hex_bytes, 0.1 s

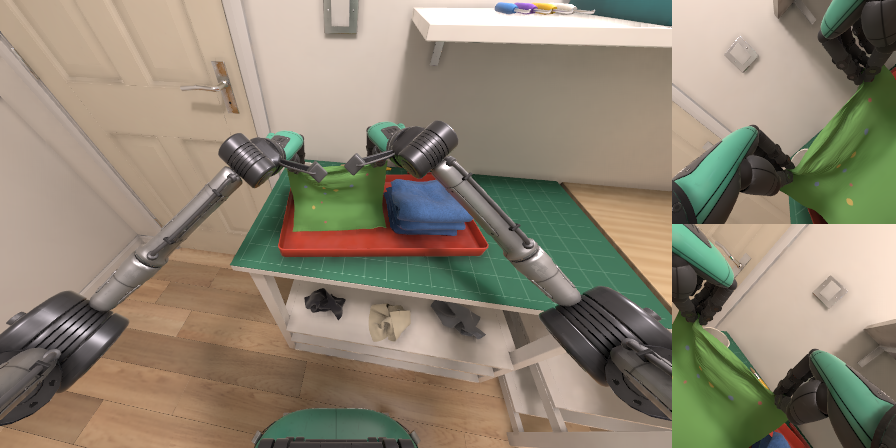R 89 287 475, 0 88 48, -25 -47 85, 0, tips 14 40 123, 20 47 125, 5 48 124, -13 47 121, -28 49 109. L -93 306 477, 1 88 47, -22 46 -86, 0, tips 13 -40 125, 22 -50 126, 1 -50 126, -13 -47 122, -28 -49 109. Base. Head 0 36. Camera 457, 0 73 68, 100 0 0

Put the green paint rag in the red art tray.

8197B37E07E17E07F6FFF8008008008008008008008008008008008008008008008118547EA8197E780DFFF800800800800800800800800800800800800800800800800800800800800
